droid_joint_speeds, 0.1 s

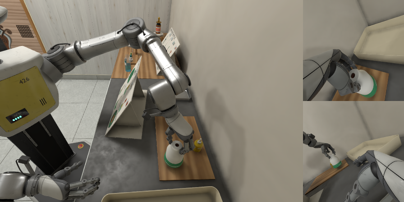R joints 3 20 -9 132 -138 53 -124, 490 -33 81, 21 89 -39, 97 -17 14, 104, tips 9 -10 133, 25 112 135, 7 113 135, -11 113 131. L joints 103 60 -105 81 -90 44 -139, 741 213 144, 0 0 -100, -99 11 0, 40, tips 14 -23 134, 26 -78 135, 6 -79 135, -11 -45 64. Torso joints 626. Camera 803 -127 668, -36 65 -67, 85 52 4

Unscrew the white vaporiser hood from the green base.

[0.03, -0.01, 0.02, 0.02, -0.01, 0.05, 0.02, 0.00, 0.000, 0.000, 0.000, 0.000, 0.000, 0.000, 0.000, 0.000, 0.000, 0.000, 0.000, 0.000, 0.13, 0.14, -0.01, 0.69, -0.13, -0.16, 0.01, 0.76, 0.000, 0.000, 0.000, 0.000, 0.000, 0.000, 0.000, 0.000, 0.000, 0.000, -0.006, -0.010, -0.013]
